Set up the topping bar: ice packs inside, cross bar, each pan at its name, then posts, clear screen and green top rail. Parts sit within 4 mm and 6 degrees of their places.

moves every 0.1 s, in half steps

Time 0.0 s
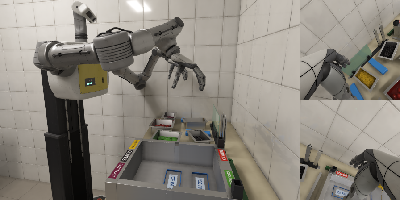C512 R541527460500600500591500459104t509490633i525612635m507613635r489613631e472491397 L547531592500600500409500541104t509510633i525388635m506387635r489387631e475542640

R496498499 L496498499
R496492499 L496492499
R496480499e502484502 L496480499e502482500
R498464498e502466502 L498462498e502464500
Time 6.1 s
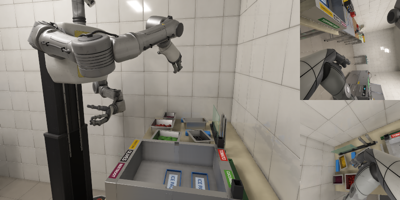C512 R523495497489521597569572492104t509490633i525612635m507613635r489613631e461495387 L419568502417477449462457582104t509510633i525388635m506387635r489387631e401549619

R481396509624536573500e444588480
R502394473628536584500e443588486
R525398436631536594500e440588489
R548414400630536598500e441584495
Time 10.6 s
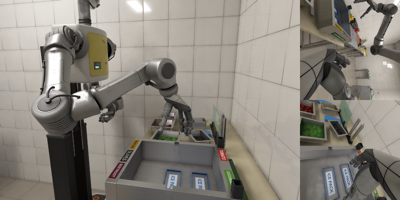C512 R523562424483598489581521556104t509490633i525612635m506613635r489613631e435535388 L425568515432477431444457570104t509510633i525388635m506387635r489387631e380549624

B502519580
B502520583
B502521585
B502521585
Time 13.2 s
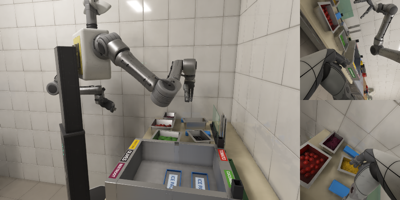C512 R558562552494598480525521595104t509490633i525612635m506613635r489613631e515536467 L424568557494477403411457516104t509510633i525388635m506387635r489387631e318549610

Rr499475499
Ri501500500r499439478
Rr500437450
Rr502463445
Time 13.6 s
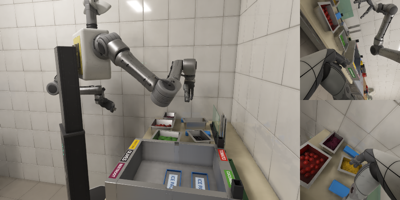C512 R558562552494598480525521595104t509490633i526612635m506613635r488552608e515536467 L424568557494477403411457516104t509510633i525388635m506387635r489387631e318549610

Rr502491464
Rr501501488
Rr500500496
R502498500
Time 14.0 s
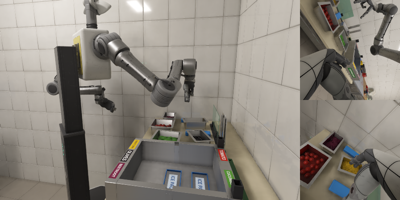C512 R558562552494598480525521595104t509490633i526612635m506613635r489544573e515536467 L424568557494477403411457516104t509510633i525388635m506387635r489387631e318549610

R514502496
R529512494t501504501i500497501m500498500
R543542492498500500500t501508501i500494501m500494500
R551570488496500501500t502510500i500491500m500491500
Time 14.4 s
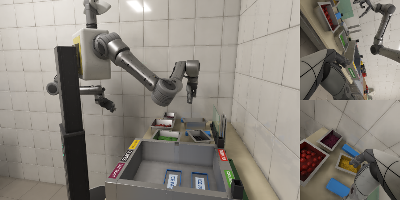C512 R564566551494598480524521595099t509494634i526609636m506610635r489544572e516535468 L424568557494477403411457516104t509510633i525388635m506387635r489387631e318549610

R555584488t502510500i500490500m500489500
R551590490498498498500t502510500i500491499m500489500
R541596492496498499500t501505500i500491500m500489500
R529598494496498499500t501504500i500496500m500495500
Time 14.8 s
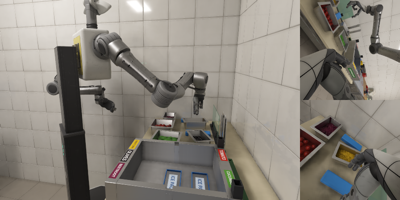C512 R574585548493597477523524594074t511506634i526596635m506596635r489543572e516538473 L424568557494477403411457516104t509510633i525388635m506387635r489387631e318549610

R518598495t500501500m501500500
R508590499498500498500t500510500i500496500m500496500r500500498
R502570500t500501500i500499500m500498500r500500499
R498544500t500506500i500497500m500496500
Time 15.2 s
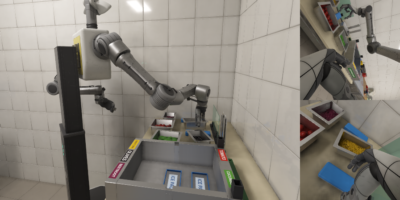C512 R578604548493597475523526594064t512512634i526592636m507592635r489544570e514543478 L424568557494477403411457516104t509510633i525388635m506387635r489387631e318549610

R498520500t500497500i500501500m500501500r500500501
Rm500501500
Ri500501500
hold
